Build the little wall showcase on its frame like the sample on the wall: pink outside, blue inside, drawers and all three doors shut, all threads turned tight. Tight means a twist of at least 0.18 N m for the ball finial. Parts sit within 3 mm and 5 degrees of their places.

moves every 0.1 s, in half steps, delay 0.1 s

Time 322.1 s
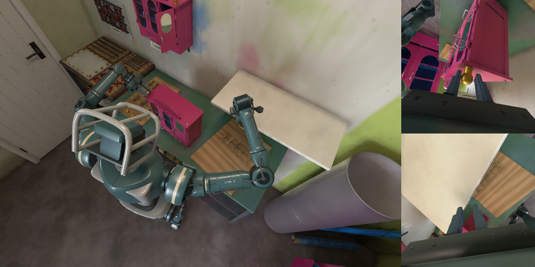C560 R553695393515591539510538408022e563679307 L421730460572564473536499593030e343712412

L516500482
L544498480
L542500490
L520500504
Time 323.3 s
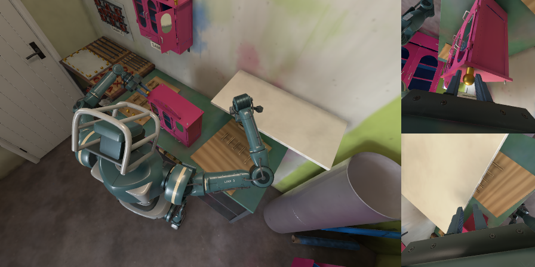C560 R553695393515591539510538408022e563679307 L423730458573564477531499595030e341712411

L505500506498462501500
L500500504498462501500
L500500504500462500500
L502500504502464499500
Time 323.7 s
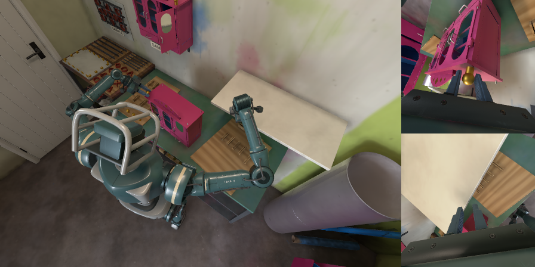C560 R553695393515591539510538408022e563679307 L424730459576565495507499600030e335711407

L501500502499478498500
L500500500499492498500
hold
L500500500500500500470
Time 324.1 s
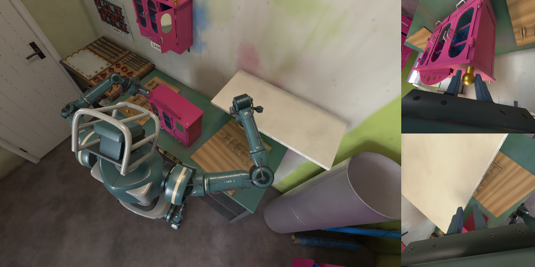C560 R553695393515591539510538408022e563679307 L424730460577564506493499600030e330710404

hold
hold
hold
L499500498500504500500
L501500497500518500500
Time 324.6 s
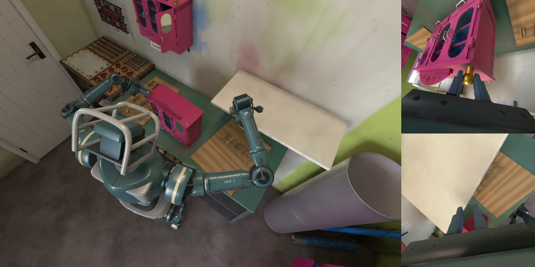C560 R553695393515591539510538408022e563679307 L424730460577564506493499600025e330710404

L500500496500532500500
L500500496500538500500
L500500496501540502500
L498500496501540502500
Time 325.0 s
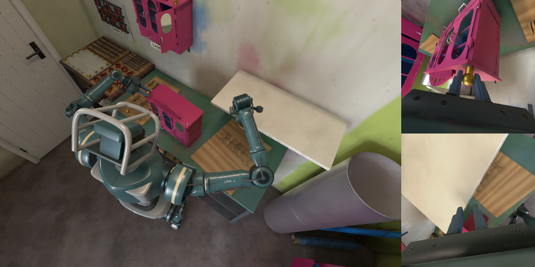C560 R553695393515591539510538408022e563679307 L424730459576564491512500599025e335712407

L498500496500538500500
L499498498502524499500
hold
L500500500500500500500
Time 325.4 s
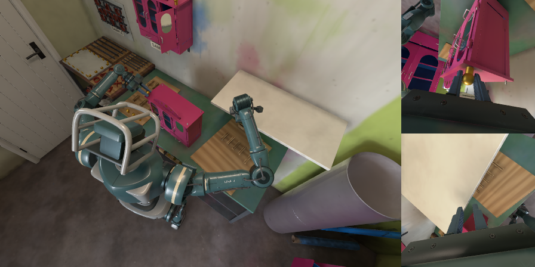C560 R553695393515591539510538408022e563679307 L424730459571564473536499593025e343712413

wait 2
L500502500
L500506500
L500510500
L500512500
L500514500
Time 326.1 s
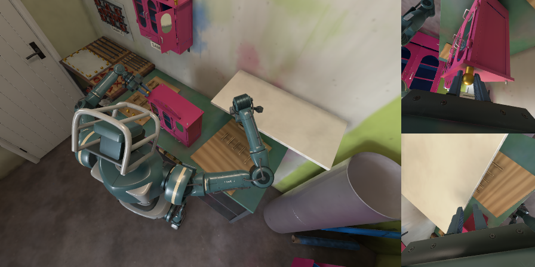C560 R553695393515591539510538408022e563679307 L424730459572564473536499593025e343713413

hold
hold
L500506500
L500502500499500503510e498492501
L500500500499500503505
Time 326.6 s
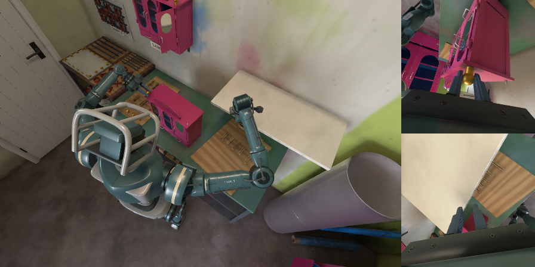C560 R553695393515591539510538408022e563679307 L424730459572564473536499593025e343713412

hold
hold
hold
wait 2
L498500496
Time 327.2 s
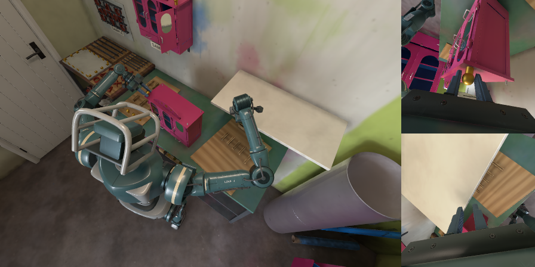C560 R553695393515591539510538408022e563679307 L424730459571565473536499593030e343712413

L499500492
L508500490
L521500488
L523500496
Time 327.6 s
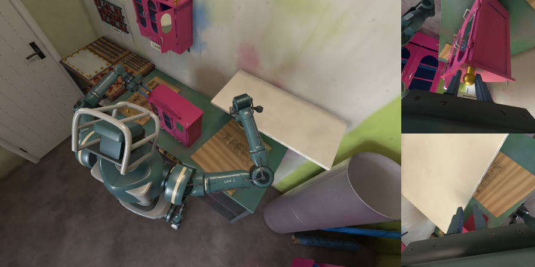C560 R553695393515591539510538408022e563679307 L425730458572565474535499594031e343712412

L512498508
L482498519
L459500521
L460502509
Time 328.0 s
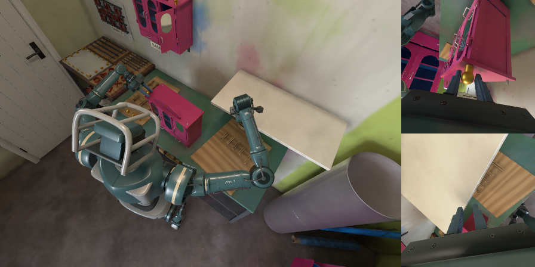C560 R553695393515591539510538408022e563679307 L425730459571565472536500593031e345712413

L480500494
L518500481
L543498478
L541500488
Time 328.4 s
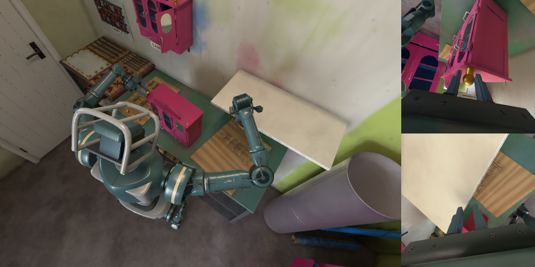C560 R553695393515591539510538408022e563679307 L423730458572565474535499594031e342712412

L518500505
L484500518
L459500521
L458500510e481492491
